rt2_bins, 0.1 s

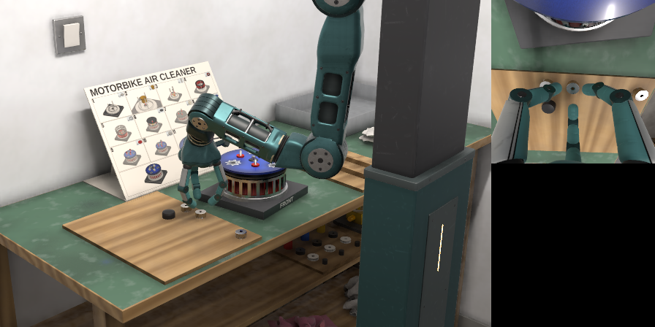R 387 88 854, 0 0 -100, -87 50 0, 38, tips 0 -30 152, 22 13 152, -22 13 152. Base. Camera -730 1197 1541, 62 -70 -36, -75 -66 0

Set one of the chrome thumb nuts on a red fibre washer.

0 128 128 125 128 128 128 189 128 128 128 130 130 128 125 130 129 128 128 128
